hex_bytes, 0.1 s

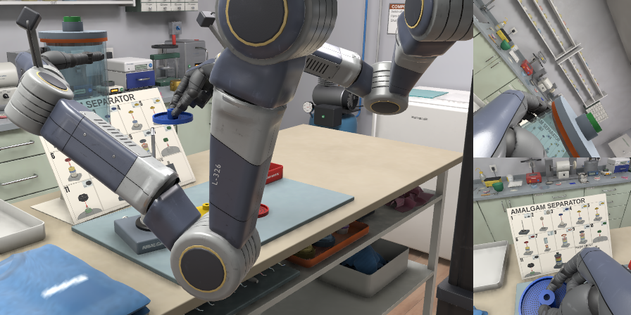R -128 218 1108, -60 77 -24, -37 0 93, 7, tips 15 31 124, 15 61 125, 7 45 63, -10 42 57, -22 42 51. L -282 90 930, 38 -12 92, 92 0 -39, 94, tips 14 7 124, 20 -101 126, 4 -102 126, -13 -101 122, -28 -103 103. Base. Camera 515, 0 28 96, 100 0 0

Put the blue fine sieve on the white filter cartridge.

84A84C85D800800800FFF8008008008008008008008008008008008008008008008008008008008008002C9800800800800800800800800800800800800800800800800800800
